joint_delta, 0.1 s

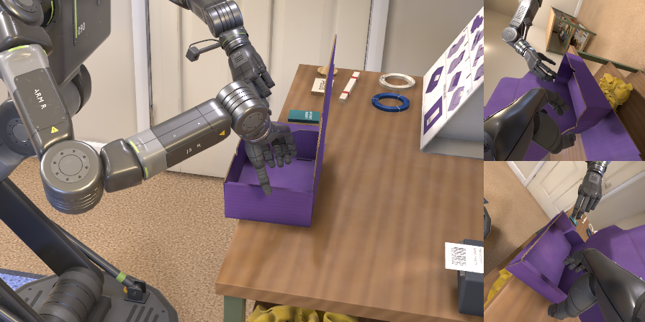R joints 47 41 -47 101 78 -67 -56, 498 -127 865, 29 2 -96, -3 100 1, 82, tips 15 0 124, 21 98 126, 4 95 125, -12 95 121, -28 96 107. L joints 34 57 -52 129 43 -43 -26, 434 132 874, 58 0 -82, -15 98 -11, 40, tips 14 -19 124, 24 -74 125, 6 -74 125, -10 -41 65, -22 -40 58. Torso joints 290. Base. Camera 705 -1428 1662, -17 85 -50, 98 21 2

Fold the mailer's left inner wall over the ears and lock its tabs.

R544444481438529439537498t500500500i500496500m500500500r500500500l501501500 L474538529527527495579499t500500500i500500500m500500500r500500501l501500501 B500500500
